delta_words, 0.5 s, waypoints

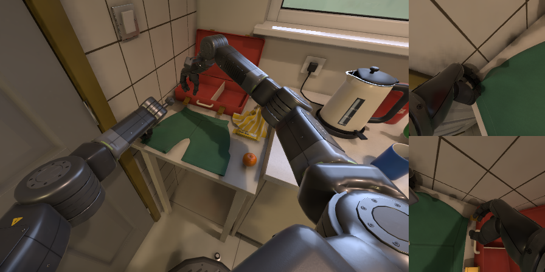R -51 385 645, 0 100 0, -74 0 67, 32, tips 15 24 124, 24 70 125, 6 70 126, -10 40 66, -21 39 60. L -235 524 489, 0 100 0, 85 0 -53, 0, tips 17 -46 117, 22 -60 122, 6 -60 121, -10 -41 62, -21 -39 57. Base. Head -30 44. Camera 1377, 2 72 69, 100 -2 0

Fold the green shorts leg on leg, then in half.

R right 1 up 1 near 1 close 1t500500500i500500500m500500500r500500500l500500500 L right 4 down 3 near 3 tipaway 0t499501503i501506501m500503502r500499495l500499496 B500500500
